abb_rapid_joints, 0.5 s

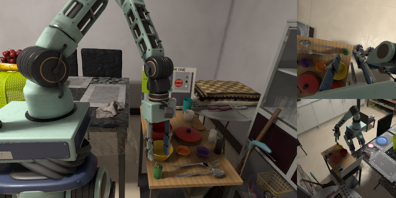R joints 41 40 -62 135 55 31 10, -46 -353 854, -17 -6 -98, -42 91 1, 50. Torso joints 339. Base. Camera -494 -247 1248, 91 -12 -41, -10 -99 6
MoveAbsJ [41.2,39.8,-62.3,134.5,55.2,31.4,9.8], vmax, fine, tool0;
g_MoveTo 50.0;
Set_torso [339.3];
Set_base [0.0,0.0,0.0];

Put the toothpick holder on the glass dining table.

MoveAbsJ [50.3,42.8,-50.2,134.1,65.5,24.6,2.0], vmax, fine, tool0;
Set_base [0.1,0.0,0.0];
